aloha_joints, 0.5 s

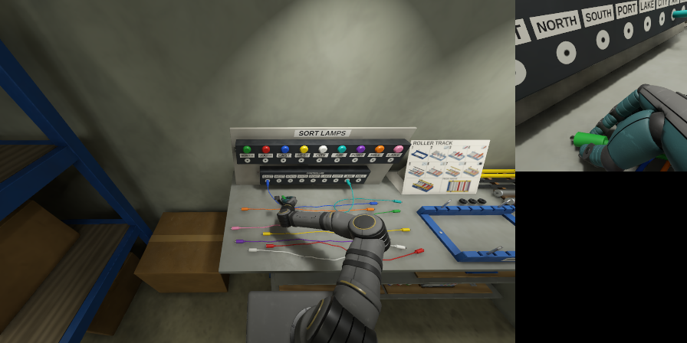R joints 42 85 55 101 16 -63 4, 627 10 10, 73 34 -59, 42 -91 0, 4, tips 14 26 104, 13 48 105, 5 37 54. Torso joints 582. Base. Head 0 42. Camera 23 159 742, 75 0 -66, 0 -100 0
[0.737, 1.475, 0.963, 1.759, 0.274, -1.099, 0.066, 0.04, 0.014, 0.026, 0.104, 0.013, 0.048, 0.105, 0.005, 0.037, 0.054, 0.582, 0.000, 0.000, 0.000, 0.001, 0.725]

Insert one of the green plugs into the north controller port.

[0.783, 1.388, 1.069, 1.856, 0.409, -1.209, 0.012, 0.00, 0.014, 0.034, 0.102, 0.015, 0.039, 0.102, 0.005, 0.038, 0.052, 0.582, 0.000, 0.000, 0.000, 0.002, 0.725]
